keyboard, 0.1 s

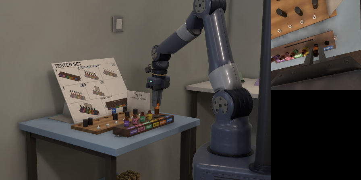R 92 343 1695, -8 99 6, 64 1 77, 19. Base. Camera 1240, 0 16 99, 100 0 0

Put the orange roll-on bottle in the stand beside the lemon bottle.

> d1 x19
